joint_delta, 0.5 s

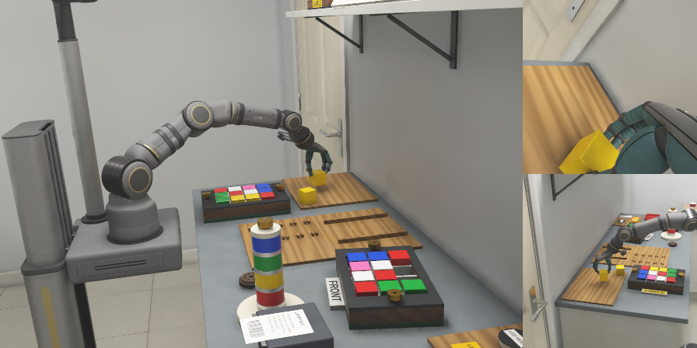R joints -39 59 -29 52 28 38 -3, 644 283 986, 0 0 -100, 95 31 0, 36, tips 13 12 105, 18 60 105, 3 61 106. Torso joints 593. Base. Camera 211 -1386 1493, 14 95 -28, 98 -16 -7

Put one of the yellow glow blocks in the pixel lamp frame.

R506472488447482578518485t500515498i500490498m500494499 B500500500
